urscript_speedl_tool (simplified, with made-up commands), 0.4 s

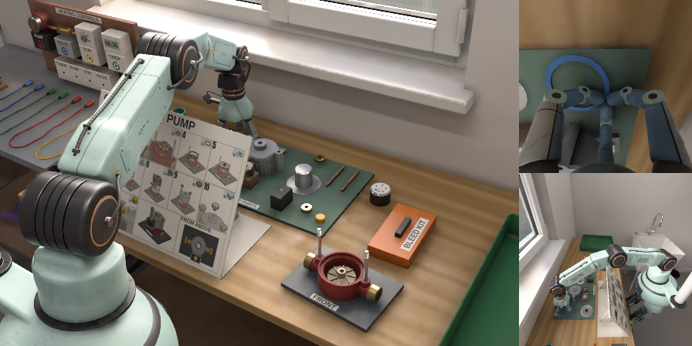R -118 928 1395, -1 100 0, 90 0 43, 6, tips 0 -12 132, 9 6 132, -9 6 132. Base. Camera 936, -4 59 80, 100 7 0

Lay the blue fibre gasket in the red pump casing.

speedl(in_tool([0.000, 0.000, -0.031, 0.00, 0.00, 0.00]), a=5)
rq_move(255)
set_thumb([0.000, 0.000, 0.000])
set_index([-0.003, -0.003, -0.002])
set_middle([0.000, 0.000, 0.000])
set_base([0.000, 0.000, 0.000])
